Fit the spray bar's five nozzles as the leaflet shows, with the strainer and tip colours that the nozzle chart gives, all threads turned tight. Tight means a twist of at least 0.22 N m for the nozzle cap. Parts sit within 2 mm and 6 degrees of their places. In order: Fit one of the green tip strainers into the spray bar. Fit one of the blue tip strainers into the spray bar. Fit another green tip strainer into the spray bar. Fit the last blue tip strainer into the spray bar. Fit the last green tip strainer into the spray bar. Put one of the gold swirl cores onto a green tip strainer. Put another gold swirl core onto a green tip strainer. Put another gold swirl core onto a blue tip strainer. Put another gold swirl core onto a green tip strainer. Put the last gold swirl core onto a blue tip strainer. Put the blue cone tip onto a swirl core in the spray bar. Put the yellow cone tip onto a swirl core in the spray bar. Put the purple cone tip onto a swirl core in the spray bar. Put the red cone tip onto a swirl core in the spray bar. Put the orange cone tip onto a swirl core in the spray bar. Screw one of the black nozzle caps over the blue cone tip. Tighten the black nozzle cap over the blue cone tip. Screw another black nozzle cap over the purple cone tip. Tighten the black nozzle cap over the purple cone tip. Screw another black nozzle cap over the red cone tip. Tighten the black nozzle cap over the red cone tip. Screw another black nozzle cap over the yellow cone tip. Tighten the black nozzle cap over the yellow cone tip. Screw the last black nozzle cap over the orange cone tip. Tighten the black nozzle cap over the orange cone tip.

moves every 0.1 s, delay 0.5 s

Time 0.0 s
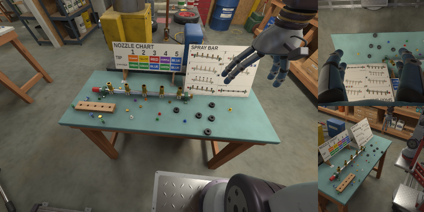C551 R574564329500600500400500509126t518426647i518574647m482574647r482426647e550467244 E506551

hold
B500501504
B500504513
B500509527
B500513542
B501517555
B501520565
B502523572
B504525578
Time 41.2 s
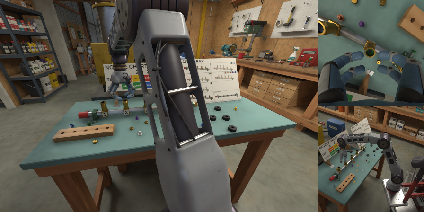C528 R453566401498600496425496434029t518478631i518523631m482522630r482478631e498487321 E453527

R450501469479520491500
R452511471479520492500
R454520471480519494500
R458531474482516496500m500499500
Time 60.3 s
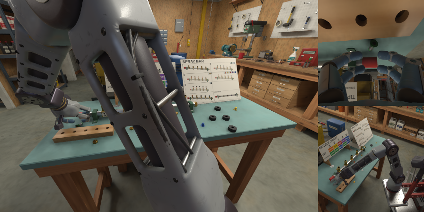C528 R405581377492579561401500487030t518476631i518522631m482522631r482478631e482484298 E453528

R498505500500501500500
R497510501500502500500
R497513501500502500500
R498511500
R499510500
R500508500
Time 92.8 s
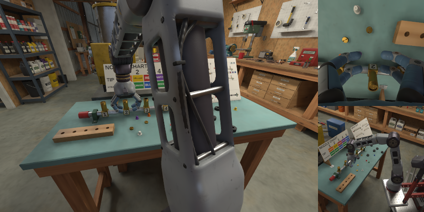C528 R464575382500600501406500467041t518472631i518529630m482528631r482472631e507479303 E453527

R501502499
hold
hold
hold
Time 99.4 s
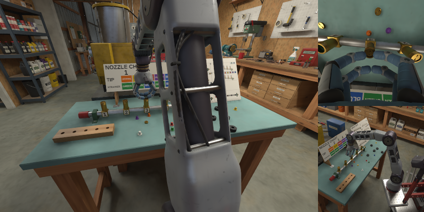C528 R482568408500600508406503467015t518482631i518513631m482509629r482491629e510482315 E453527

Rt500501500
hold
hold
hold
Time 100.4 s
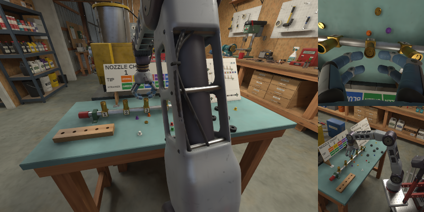C528 R482568408500600508406502467030t518477631i518523631m482523630r482477631e510482315 E453527

R503510480500518500500
R504517479500518500500
R504527480500517500500
R505533481501516501500
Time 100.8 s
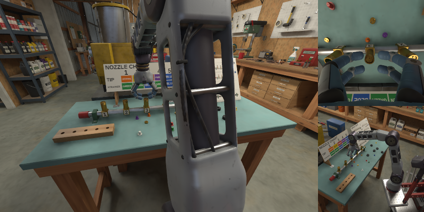C528 R484565401501600508401502484028t518478631i518522630m482522630r482477631e512480309 E453527

R503535484501513501500
R502529487500510500500
R501520492500506500500
R501512496500503500500
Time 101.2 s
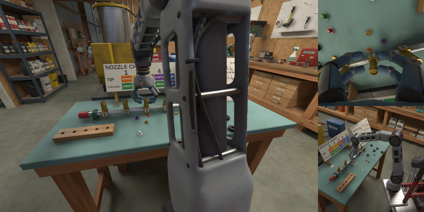C528 R485569393502600508400501509028t518478631i518522630m482522630r482477631e513477302 E453527

R501505498
R500502499500501500500
hold
R500501500
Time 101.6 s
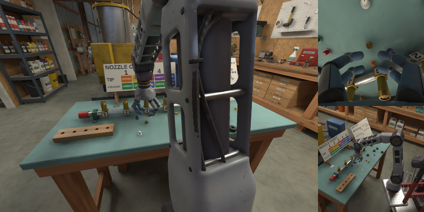C528 R487583386503600508404501529028t518478631i518522630m482522630r482477631e513477301 E453527

hold
hold
hold
R500506501
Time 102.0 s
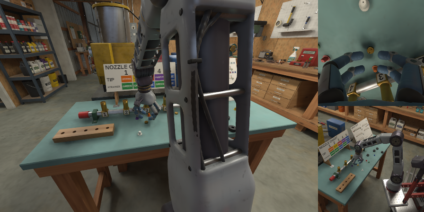C528 R487585385503600509405500531028t518478631i518522630m482522630r482477631e513477301 E453527

R500513501
R500515501
R501510501
R500505501
R500503500
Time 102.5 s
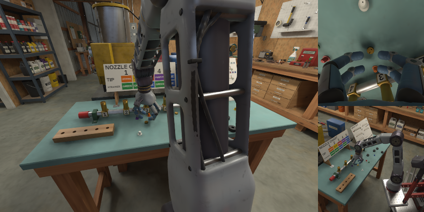C528 R487585385503600509405500531028t518478631i518522630m482522630r482477631e513477301 E453527

R500501500
hold
hold
hold
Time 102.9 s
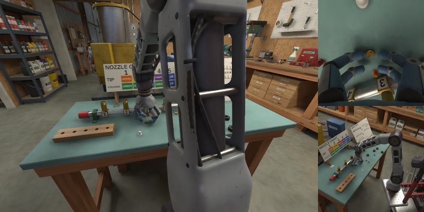C528 R487590386503600509405500531028t518478631i518522630m482522630r482477631e512478304 E453527

Rt500503500i500497500m500497500r500503500
Rt500507500i500493500m500493500r500507500
Rt500510500i500490500m500490500r500510500
Rt500500499i500498499m500498499r500502499
Rt500501499i500496498m500496498r500505498
Rt500501498i500496497
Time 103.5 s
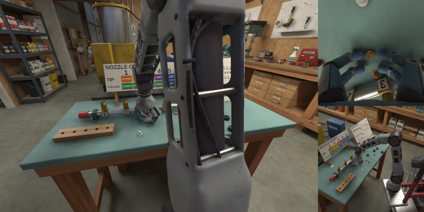C528 R487590386503600509405500531027t518478631i518522630m482522630r482478631e512478304 E453527

Rt500504499i500495498m500495498r500505498
Rt500504499i500495498m500495498r500505498
Rt500504498i500493497m500495498r500505498
Rt500505498i500492497m500495499r500505499
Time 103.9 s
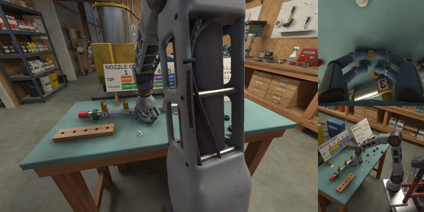C528 R487590386503600509405500531017t518483630i518516630m482515629r482484630e512478304 E453527

Rt500506498i500491497
R500500500
R500496499i500491496
R500489499
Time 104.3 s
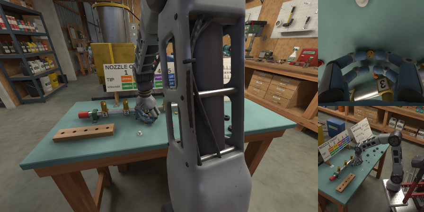C528 R487590386503600509405500531014t518485630i518514629m482510627r482490628e512478304 E453527

R499476499
R499464500
R502455503
R506453508501500499500
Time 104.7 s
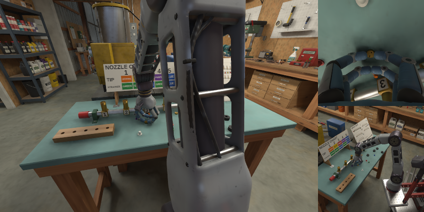C528 R487590386503600508405500531013t518485631i518514630m482507627r482493627e512478304 E453527

R515460518502500499500
R524470528503500499500
R531481536504500499500i500492496
R533487539504500498500
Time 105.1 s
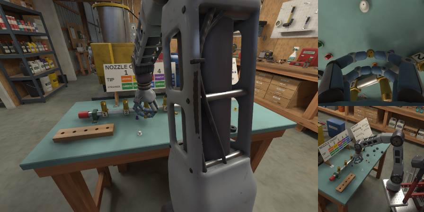C528 R487577386503600509405500531013t518485631i518514630m482507627r482493627e514476298 E453527

R533492539504500498500
R532496537504500498500
R528500532504500499500
R522503526503500499500
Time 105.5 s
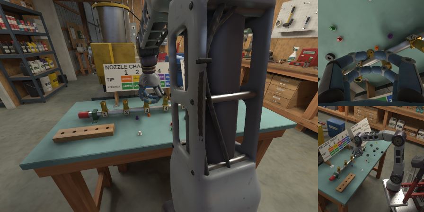C528 R496563396504599513405500531013t518485631i518514630m482507627r482493627e516476299 E453527

R515503517
R509502510502500499500
R504500505
R501500502
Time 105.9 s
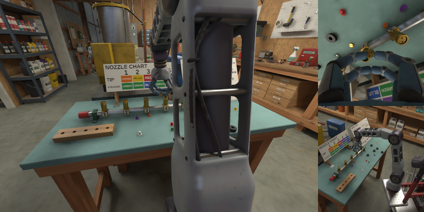C528 R507561409506598517405500531013t518485631i518514630m482507627r482493627e517478306 E453527

hold
R500500500
hold
hold
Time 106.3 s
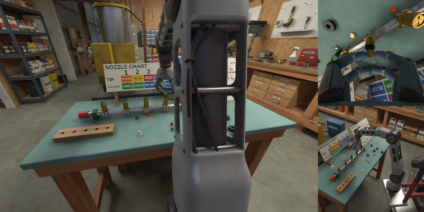C528 R513562416507598520405500531013t518485631i518514630m482507627r482493627e519480311 E453527

R500505498499500499500
R499509496499500497500
R499510497
R499507498
hold
R499502499
R500501499
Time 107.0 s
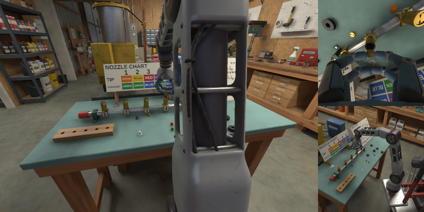C528 R513563415508598519405501531013t518485631i518514630m482507627r482493627e518480312 E453527

R500501499499500500500
R500501500497500501500
R500502501494500502500
R500503501492500503500
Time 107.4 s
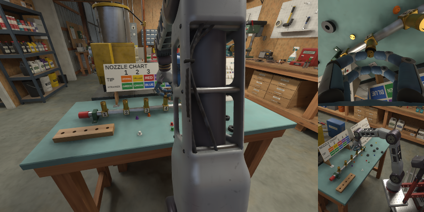C528 R513566415509598519405503531013t518485631i518514630m482507627r482493627e518480312 E453527

R500503501492500503500
R500502501494500502500
hold
hold
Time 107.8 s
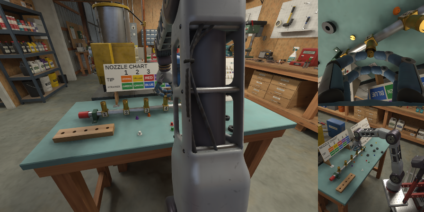C528 R513566414509598517405503531013t518485631i518514630m482507627r482493627e518481314 E453527

hold
R500500500t500503498i500496498m500500501r500499500
Rt500499500i500499500m500499500r500501500
Ri500501500m500501500r500499500
